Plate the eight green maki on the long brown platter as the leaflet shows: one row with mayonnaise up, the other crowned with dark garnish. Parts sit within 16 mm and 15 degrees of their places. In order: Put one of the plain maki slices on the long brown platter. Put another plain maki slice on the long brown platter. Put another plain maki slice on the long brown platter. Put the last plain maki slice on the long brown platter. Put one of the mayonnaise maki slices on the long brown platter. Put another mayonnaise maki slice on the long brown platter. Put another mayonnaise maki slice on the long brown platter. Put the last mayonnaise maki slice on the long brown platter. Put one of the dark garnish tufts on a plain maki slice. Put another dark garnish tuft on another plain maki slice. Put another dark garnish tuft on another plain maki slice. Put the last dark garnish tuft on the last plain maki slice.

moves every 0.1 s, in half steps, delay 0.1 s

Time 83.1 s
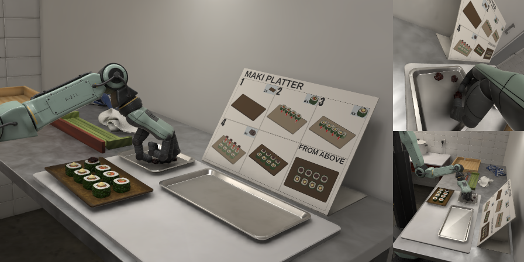C517 R480614543500600500599500489008t522536629i524573630m508552584r487548575e390581493

R503496503m500500496r500501497
R505480504
R505462504i501496499m500501497r500501498
R494450492
R476448470r500501498
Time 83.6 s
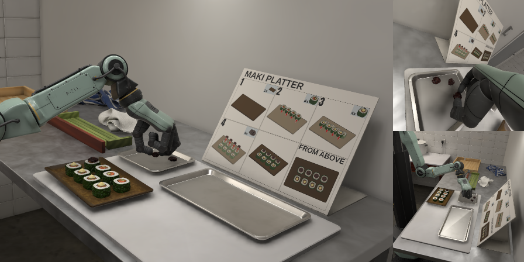C517 R479606542500600500599500489007t522536629i524572630m508553578r487550571e391580494

R457460449
R444480436
R439496429
R439502429
R438506431
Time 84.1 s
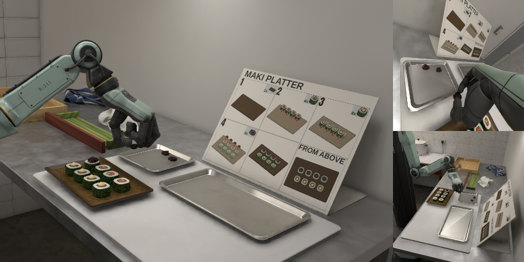C517 R464599525501600500599499489007t522536629i525571630m508554578r487550570e377584482

R439510432
R447516438
R460522454
R478522474
hold
